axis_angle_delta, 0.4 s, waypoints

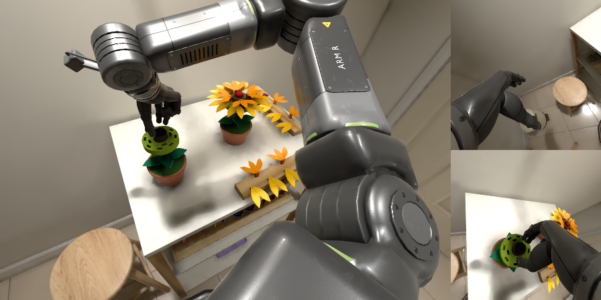R 452 -237 1012, -2 12 -99, 52 -84 -12, 40, tips 15 19 124, 24 74 126, 7 75 126, -10 41 66, -22 39 60. L 416 260 1095, 0 -1 -100, -99 17 0, 96, tips 15 12 123, 21 -106 124, 4 -106 125, -13 -107 122, -28 -104 102. Base. Head -47 46. Camera 73 -58 1364, 44 -51 -74, -73 -69 4

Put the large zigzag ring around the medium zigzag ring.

right position: -3.3 -5.0 3.3; rotation: -0.26 -0.15 0.95 5.0; gripper: 5.5; thumb: 0.0 -0.8 0.0; index: 0.0 0.8 0.0; middle: 0.0 0.7 0.0; ring: 0.0 0.0 0.0; little: 0.0 0.0 0.0
left position: 0.0 0.0 0.0
base: 0.0 0.0 0.0
head: 0.1 0.0
